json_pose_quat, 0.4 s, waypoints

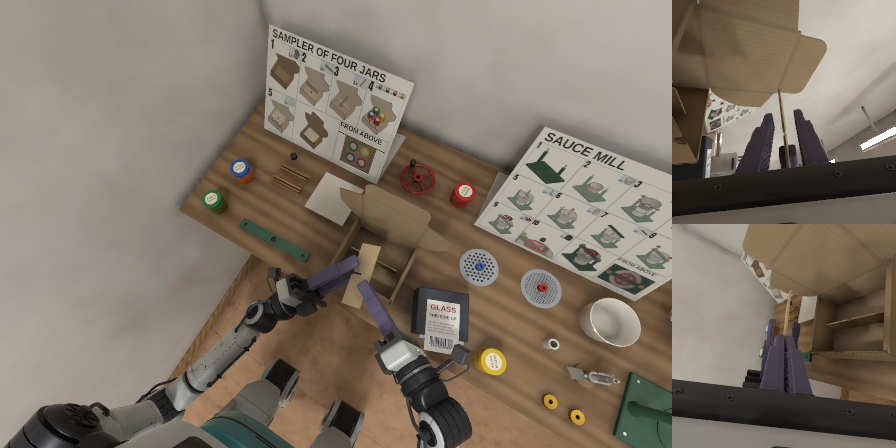R 461 -5 984, 51 79 -33, 6 -42 -91, 2. L 496 35 970, 78 -55 31, -7 42 91, 30. Base. Camera 380 -29 1624, 25 22 -94, 50 -86 -6
{"right": {"position": [0.461, -0.005, 0.984], "rotation": [0.526, -0.808, 0.117, -0.239], "gripper": 0.002}, "left": {"position": [0.496, 0.035, 0.970], "rotation": [0.768, 0.473, 0.346, 0.258], "gripper": 0.030}, "base": [0.000, 0.000, 0.000]}

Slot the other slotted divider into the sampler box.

{"right": {"rotation": [0.523, -0.810, 0.117, -0.237], "gripper": 0.000}, "left": {"position": [0.475, 0.053, 0.960], "rotation": [0.767, 0.475, 0.344, 0.260], "gripper": 0.070}}
